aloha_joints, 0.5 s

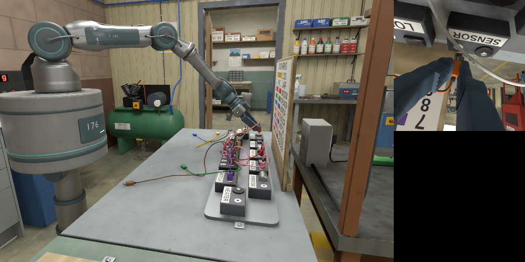R joints -37 80 55 -75 28 108, 769 412 955, 70 -3 -71, 11 99 6, 10. Torso joints 411. Base. Camera 735 -749 1237, -22 94 -25, 97 22 -2
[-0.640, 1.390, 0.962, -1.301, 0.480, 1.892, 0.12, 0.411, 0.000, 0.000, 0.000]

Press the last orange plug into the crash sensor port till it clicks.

[-0.637, 1.440, 0.918, -1.313, 0.477, 1.903, 0.00, 0.411, 0.000, 0.000, 0.000]
